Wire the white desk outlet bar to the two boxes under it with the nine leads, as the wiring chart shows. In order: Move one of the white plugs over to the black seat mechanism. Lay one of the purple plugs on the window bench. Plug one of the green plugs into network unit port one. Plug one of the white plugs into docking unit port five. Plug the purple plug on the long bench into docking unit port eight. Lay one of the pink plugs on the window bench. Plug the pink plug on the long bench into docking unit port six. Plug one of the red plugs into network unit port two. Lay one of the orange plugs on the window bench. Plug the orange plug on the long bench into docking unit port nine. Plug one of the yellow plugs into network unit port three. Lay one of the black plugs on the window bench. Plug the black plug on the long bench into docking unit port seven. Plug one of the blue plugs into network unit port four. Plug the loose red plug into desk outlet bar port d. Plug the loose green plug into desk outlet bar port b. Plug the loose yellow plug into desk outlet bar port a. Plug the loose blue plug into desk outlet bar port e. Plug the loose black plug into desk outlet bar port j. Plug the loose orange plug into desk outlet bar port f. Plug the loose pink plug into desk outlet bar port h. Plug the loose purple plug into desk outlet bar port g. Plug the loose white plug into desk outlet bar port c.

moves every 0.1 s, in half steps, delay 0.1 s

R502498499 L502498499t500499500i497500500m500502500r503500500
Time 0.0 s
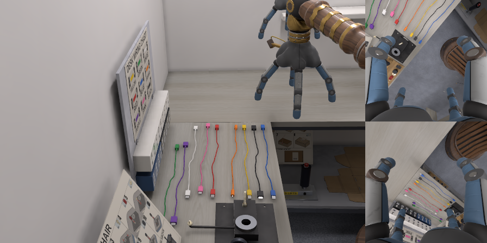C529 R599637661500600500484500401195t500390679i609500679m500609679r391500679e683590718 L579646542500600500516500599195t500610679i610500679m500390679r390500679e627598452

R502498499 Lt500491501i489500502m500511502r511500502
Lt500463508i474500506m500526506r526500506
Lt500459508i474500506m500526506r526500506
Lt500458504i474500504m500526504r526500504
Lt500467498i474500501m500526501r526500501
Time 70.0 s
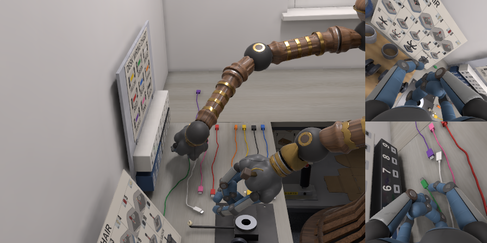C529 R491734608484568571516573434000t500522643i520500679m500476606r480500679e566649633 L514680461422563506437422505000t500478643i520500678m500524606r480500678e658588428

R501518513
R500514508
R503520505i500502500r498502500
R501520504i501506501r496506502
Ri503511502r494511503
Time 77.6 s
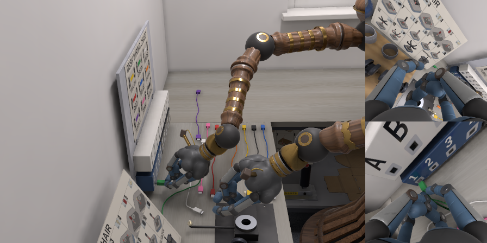C529 R475726547427567509567574496000t500522642i511501676m500476606r489500675e566635628 L515680461422563506437422505000t500478642i520500678m500524606r480500678e658588428

hold
hold
hold
hold
hold
R495496503
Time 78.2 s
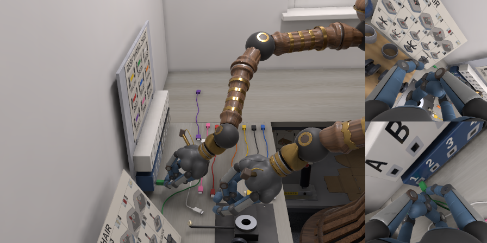C529 R475726547427567509567574496000t500522642i511502676m500476606r489501675e566635627 L515680461422563506437422505000t500478641i520500678m500524606r480500678e658589428

R491494502
R485492503
R481492504
R476490505
R472490506i480495486r519496487
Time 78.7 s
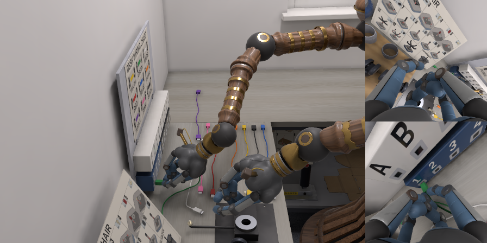C529 R472725547427568509568574496000t500522641i511506675m500476606r489504675e566635627 L515680461422563506437422505000t500478643i520500678m500524605r480500678e658589428

R474492506i480493486
R476494506i479492486
hold
R480498505
R488502505
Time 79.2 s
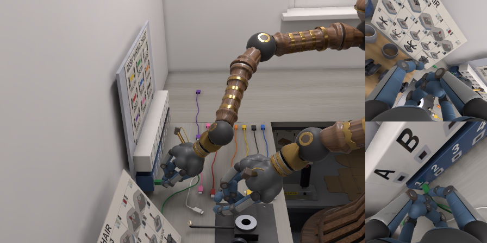C529 R471724547427568509568573496000t500522642i512510675m500476606r490508674e567636626 L515680461422563506437422505000t500478641i520500678m500524606r480500678e658589428

R499504504
R505508503
R510508502
hold
R501500502
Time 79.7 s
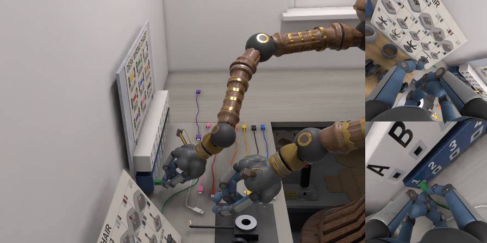C529 R472726547427567509567574496000t500522642i512502676m500476606r490500675e566636627 L514681461422563506437422505000t500478643i520500678m500525605r480500678e658589428

R501498502
hold
hold
Ri501500497r497500498
Ri511500501r489500501
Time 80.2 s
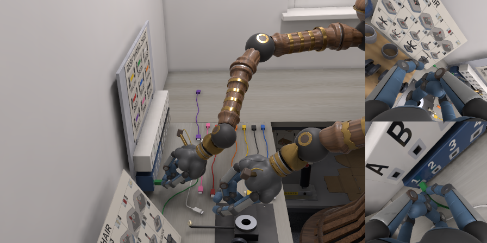C529 R473726547426567509567574496000t500522641i512501675m500476606r489500674e566636627 L514680461422563506437422505000t500478642i520500678m500524605r480500678e658589428

Ri511500500r489500500
Ri512500502m500498507r486500503
Ri502499502r497500503
Ri496499502r504500502
Ri493499501r507500501
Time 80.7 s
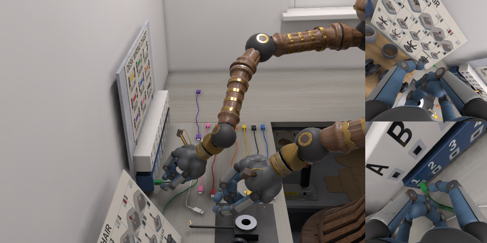C529 R472726547426567509567574496000t500522641i522501677m500476606r478500677e566636627 L514680461422563506437422505000t500478642i520500678m500525605r480500678e658588428

Ri496499501r504500501
Ri498499501
Rr501500501
hold
hold
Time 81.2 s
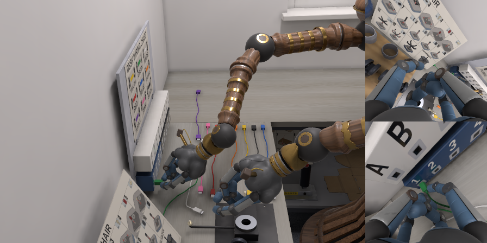C529 R472726547426567509567574496000t500522642i517500679m500476606r483500678e566636627 L514680461422563506437422505000t500478642i520500678m500524605r480500678e658589428

hold
hold
R504494501
R514480501
R527462500e500472502
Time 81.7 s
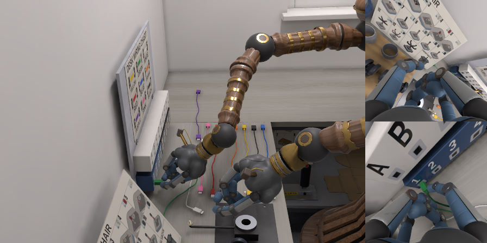C529 R474725547426567508567574496000t500522643i517500679m500476605r483500678e566635628 L514681461422563506437422505000t500478641i520500678m500524605r480500678e658589428

R547450501500502500500e501458506
R565448505500506500500e501458506
R570458517500516500500
R562470532500526500500
R543484543500534498500
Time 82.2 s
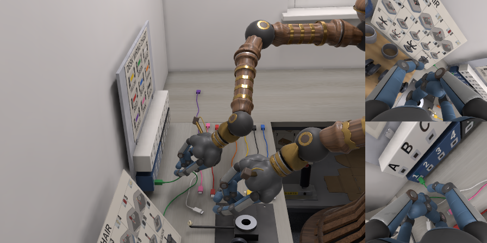C529 R490713552428567518565575487000t500522642i517500678m500476606r483500678e566624632 L515680461422563506437422505000t500478642i520500678m500524605r480500678e658588429

R527494552500538498500
R518498554500540498500e502510484
R515500555500542500500e502512482
R513500555500542500500e502516484
R513502555500540500500e501518488
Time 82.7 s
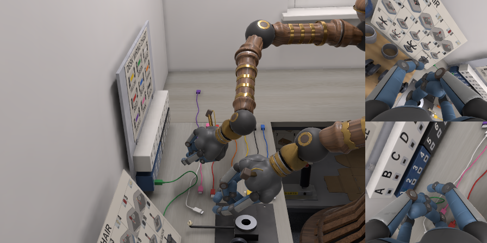C529 R494713566438567540558574465000t500522642i517500678m500476605r483500678e566625630 L514680461422563506437422505000t500478641i520500678m500524605r480500678e658588429

R513500555500540500500e501516488
R513502555500540498500
R513500557500540500500
R513500557500540500500
R513500557500540500500
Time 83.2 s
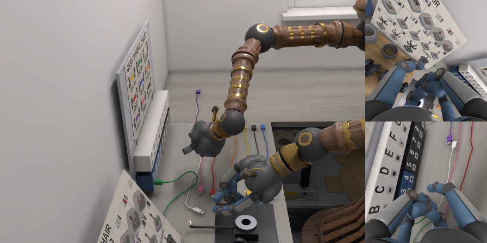C529 R498713581456568559541573446000t500522642i517500678m500476606r483500678e566629631 L514680461422563506437422505000t500478642i520500678m500524605r480500678e658588429

R511500556500540500500
R511500558500540500500e499516496
R512502559500540500500e499512496
R513500557500538500500e501500496
R513500557500538500500e500502498
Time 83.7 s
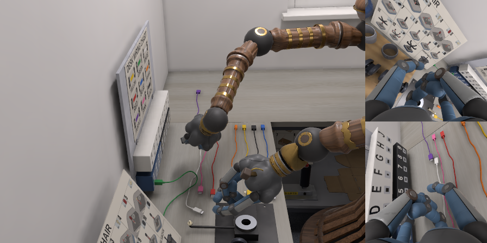C529 R502714597481568571519573434000t500522641i517500678m500476606r483500678e566631633 L514681461422563506437422505000t500478641i520500678m500524605r480500678e658589428

R511498558500538500500e498512501
R511500558500538500500e499510504
R511506558500538500500e500508502
R511516556500536500500e499516504
R509538546500530500500e499536498
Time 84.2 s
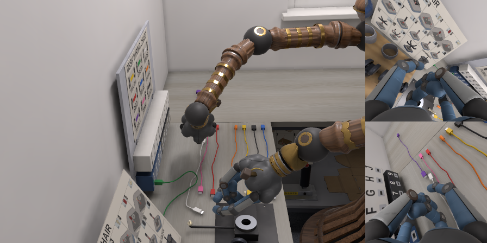C529 R505716613506568573494573432000t500522642i517500678m500476605r483500678e565632636 L514680461422563506437422505000t500478643i520500678m500525604r480500678e658588428

R507558532500522500500
R504554515
R504538507500502502500
R504516501
hold
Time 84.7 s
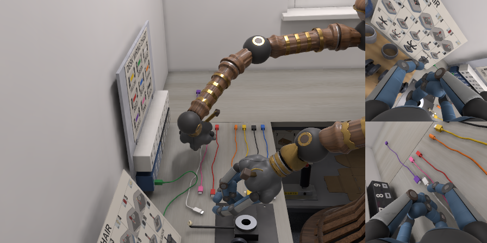C529 R506728617514568572487573433000t500522641i517500678m500476606r483500678e565641636 L514680461422563506437422505000t500478641i520500678m500524605r480500678e658589428

R502498500500500500500
hold
hold
hold
hold
R504506509
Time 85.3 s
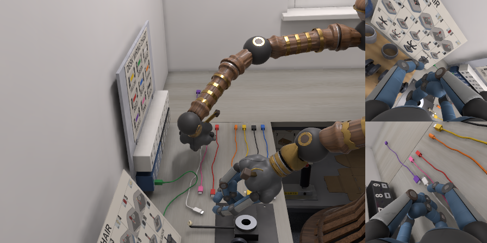C529 R506728617514568572487573433000t500522642i517500678m500476605r483500678e565641636 L514680461422563506437422505000t500478642i520500678m500524605r480500678e658589428

R504516517
R506524526
R506528528
R505526522
R505522514500502500500
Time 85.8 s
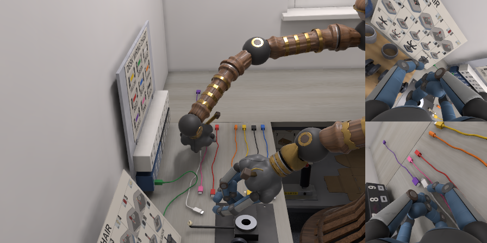C529 R507734622514568572487573433000t500522641i517500678m500476605r483500678e565645640 L514680461422563506437422505000t500478642i520500678m500524605r480500678e658589428

R504516509
R504514507e500510490
R503514505
R503516505r499502501
R503516505i501504501r498506502
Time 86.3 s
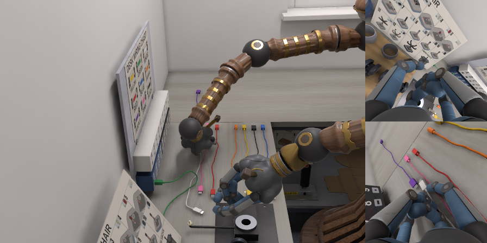C529 R507738623514568572487573433000t500522642i516496678m500476605r484496678e565647639 L515680461422563506437422505000t500478641i520500678m500524605r480500678e658588428

Ri502508502r496510503
Ri503514503r494515504
Ri504518503r492518504
Ri489513498r511514497
Ri478509486r522510486
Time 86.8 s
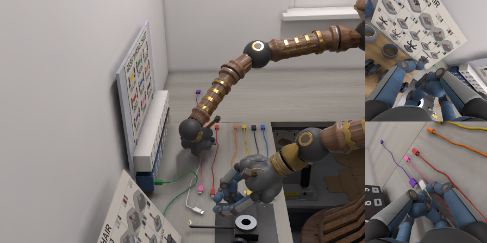C529 R507737623515567572487574434000t500522642i516498679m500476605r485498679e565647639 L515680461422563506437422505000t500478642i520500678m500524605r480500678e658589428

hold
hold
hold
hold
hold
hold
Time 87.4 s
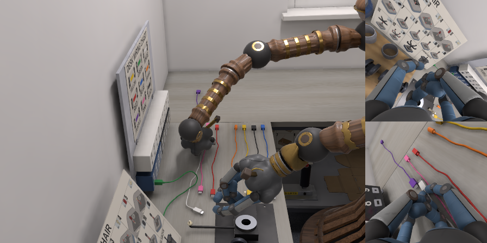C529 R507738624515567572487574434000t500522642i512497677m500476605r490498676e565647639 L515680461422563506437422505000t500478642i520500678m500524604r480500678e658589428

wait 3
R505512505
R505508505
R506504510r517508488
R505498512
R505496514i482505488r517505488
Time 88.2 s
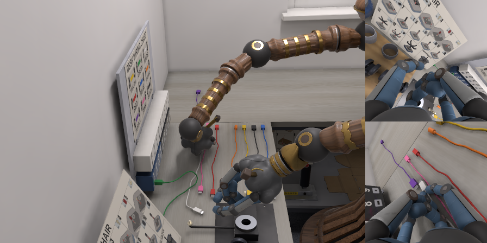C529 R507737624514568572487574434000t500522642i512501677m500476605r490502676e565646641 L515680461422563506437422505000t500478641i520500678m500524605r480500678e658589428

R505492514i482502488r517502488
R506490510500498502500i482500488
R503486503500494502500r517499488
R501474494500488500500i482498488
R500466490500482500500e497468495
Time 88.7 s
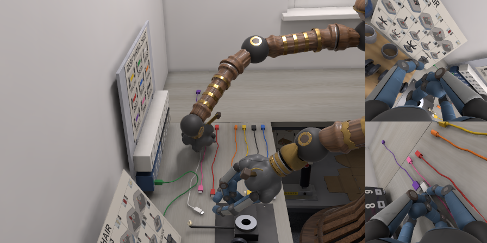C529 R507734626512568572489573433000t500522641i512504677m500476605r490505676e564642645 L514680461422563506437422505000t500478642i520500678m500525604r480500678e658588429

R499460485500472500500
R498456481500466500500
R498464481500464500500
R497476485500466500500
R497486487500468500500
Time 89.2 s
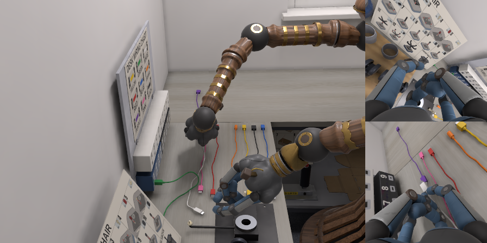C529 R506724621490568573509573433000t500522641i512504677m500476605r490504676e565630649 L515680461422563506437422505000t500478641i520500678m500524605r480500678e658588428

R497492489500472500500e501478502
R497496489500472500500
R497496489500472500500
R498496491500474500500
R496496491500472500500
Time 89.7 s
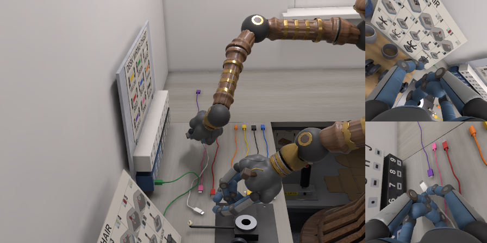C529 R503723617471568568527574438000t500523642i512503677m500476605r490504676e565624652 L514680461422563506437422505000t500478642i520500678m500525604r480500678e658588428

R497496489500472500500
R498496491500472502500e503480511
R496496491500472502500
R496494491500472500500
R496496491500472500500
